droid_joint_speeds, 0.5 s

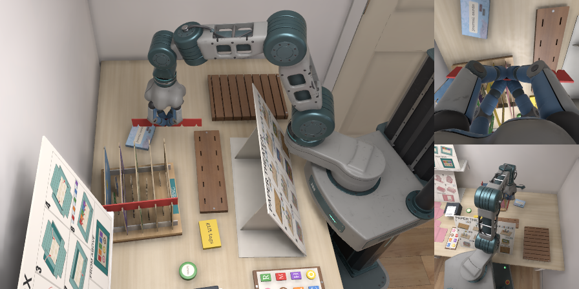R joints 50 -20 19 94 0 67 -141, 511 -324 995, 0 0 -100, -37 93 0, 3, tips 0 -11 156, 11 0 156, 0 11 157, -11 0 156. Torso joints 589. Base. Camera 776 471 2017, -29 -52 -80, -91 40 7

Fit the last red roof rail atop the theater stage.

[-0.26, 0.04, 0.33, -0.64, 0.02, 0.19, -0.04, 1.00, 0.000, 0.000, 0.000, 0.000, 0.000, 0.000, 0.000, 0.000, 0.000, 0.000, 0.000, 0.000, 0.000, 0.000, 0.000, 0.000]
